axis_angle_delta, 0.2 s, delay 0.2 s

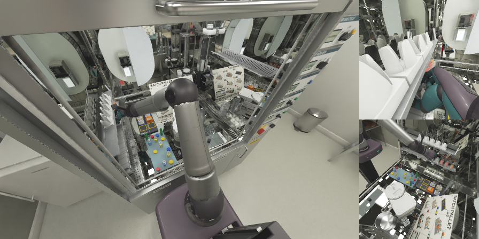R 668 271 236, 7 66 -75, 99 5 13, 23, tips 15 21 125, 15 73 125, 7 45 63, -10 42 56, -22 42 51. Base. Camera 16 121 784, 63 -29 -72, -42 -91 0

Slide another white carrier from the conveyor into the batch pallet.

position: 0.0 -4.6 -0.3; rotation: -0.98 -0.08 -0.17 3.6; gripper: 0.8; thumb: 0.1 1.1 -0.2; index: 0.1 -1.0 -0.2; middle: 0.0 0.0 0.0; ring: 0.0 -0.1 0.1; little: 0.0 0.0 0.0
base: 0.0 0.0 0.0
